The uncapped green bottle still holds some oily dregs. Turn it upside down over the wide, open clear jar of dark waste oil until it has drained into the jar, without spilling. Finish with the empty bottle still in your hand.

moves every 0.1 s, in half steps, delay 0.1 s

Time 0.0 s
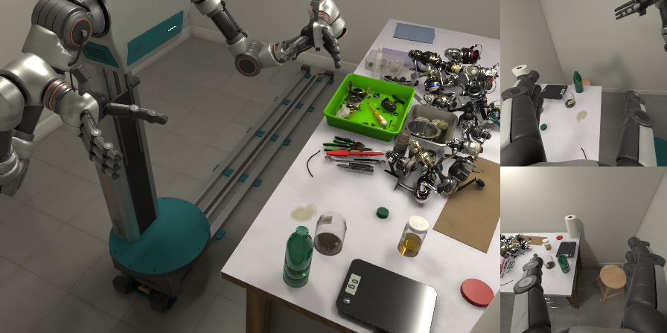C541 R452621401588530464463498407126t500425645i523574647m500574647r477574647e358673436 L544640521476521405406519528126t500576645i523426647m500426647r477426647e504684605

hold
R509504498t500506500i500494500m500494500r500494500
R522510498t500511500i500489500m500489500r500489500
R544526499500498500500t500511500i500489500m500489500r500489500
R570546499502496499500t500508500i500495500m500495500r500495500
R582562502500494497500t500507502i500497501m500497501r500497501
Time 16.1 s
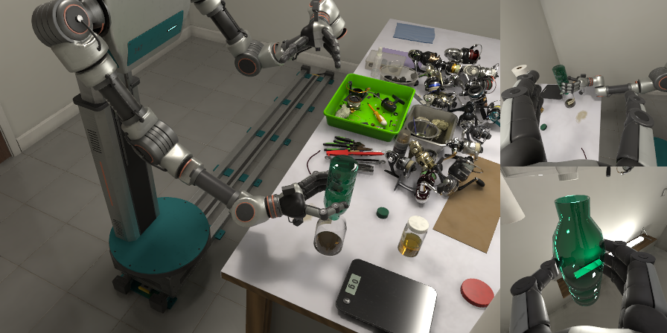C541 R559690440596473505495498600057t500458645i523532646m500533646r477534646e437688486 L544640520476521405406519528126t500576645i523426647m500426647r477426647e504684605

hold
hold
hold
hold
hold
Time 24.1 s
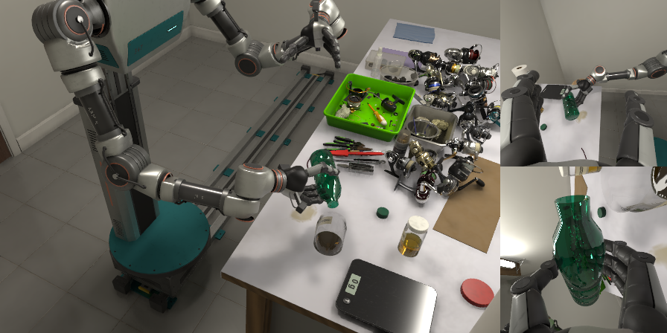C541 R556703464589534532466594494057t500458645i523532646m500533646r477534646e422689459 L544640520476521405406519528126t500576645i523426647m500426647r477426647e504684605

R492498506465486497500
R493494508466488496500e495494486
R492494509466488496500e493496488
R492492509465486494500
R493492508465488494500
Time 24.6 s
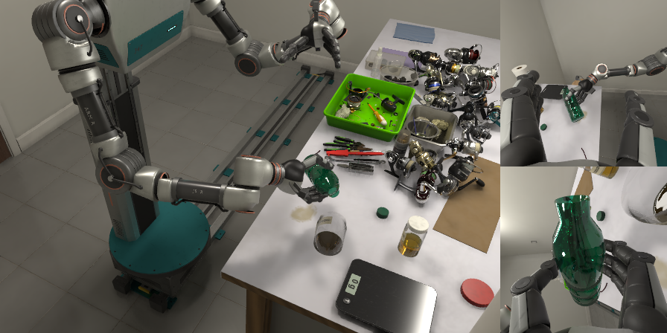C541 R554702466587540530474588460057t500458645i523532646m500533646r477534646e421688454 L544640521476521405406519528126t500576645i523426647m500426647r477426647e504684605

R496492508467488493500
R497492510467488493500
R497492510467490490500
R497492510467490490500
R499494508465490491500
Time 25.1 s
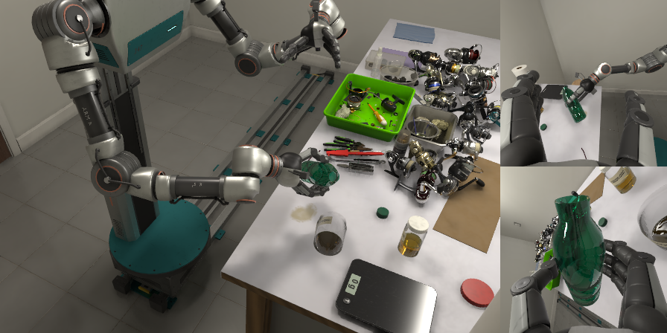C541 R553700468587542525486572432057t500458645i523532646m500533646r477534646e419686450 L544640521476521405406519528126t500576645i523426647m500426647r477426647e504684605

R502494509466492489500
R503496510466492489500
R503496510466494489500
R505496509466494489500
R506498508467494487500
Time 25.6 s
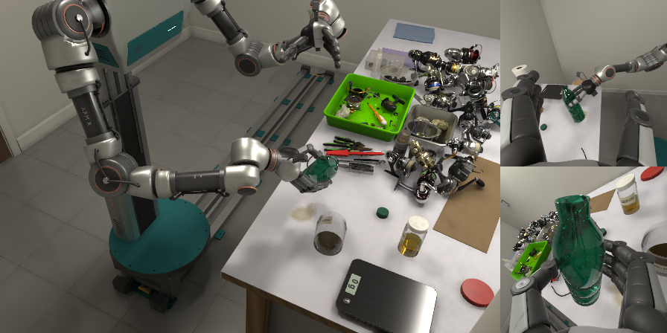C541 R554699470590539518498546411057t500458645i523532646m500533646r477534646e419685448 L544640521476521405406519528126t500576645i523426647m500426647r477426647e504684605

R508498507467496487500
R505498506475498491500
R502498506485498494500
hold
hold
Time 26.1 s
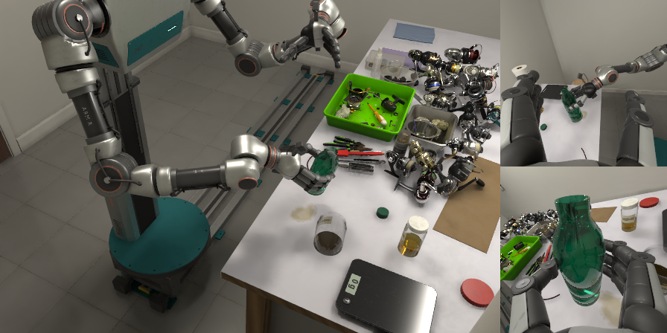C541 R555699472593535513503528404057t500458645i523532646m500533646r477534646e419686449 L544640521476521405406519528126t500576645i523426647m500426647r477426647e504684605

R502500499500500500500
hold
R500500500
hold
hold
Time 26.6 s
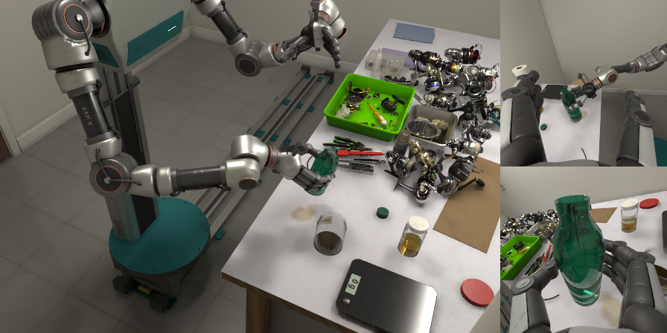C541 R555699472593535513503528404057t500458645i523532646m500533646r477534646e419686448 L544640521476521405406519528126t500576645i523426647m500426647r477426647e504684605

hold
hold
hold
hold
hold
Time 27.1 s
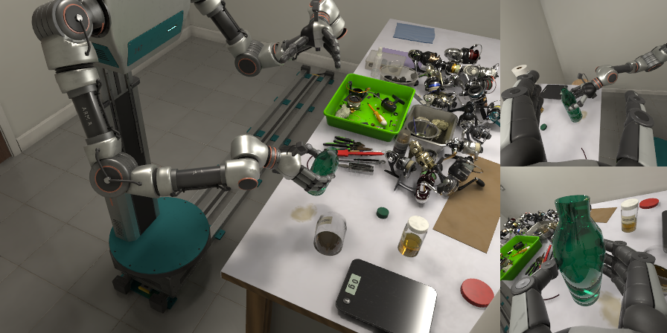C541 R555699472593535513503528404057t500458645i523532646m500533646r477534646e419686448 L544640521476521405406519528126t500576645i523426647m500426647r477426647e504684605

hold
hold
hold
hold
hold
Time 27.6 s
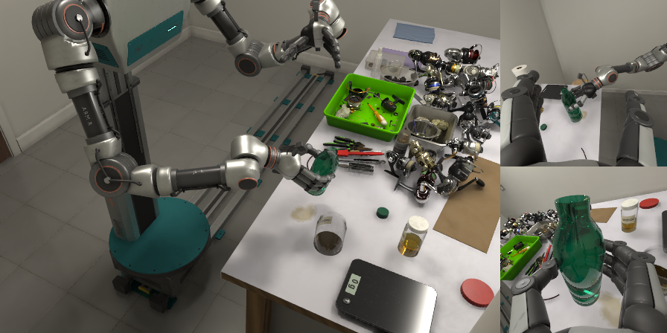C541 R555699472593535513503528404057t500458645i523532646m500533646r477534646e419686448 L544640520476521405406519528126t500576645i523426647m500426647r477426647e504684605

done
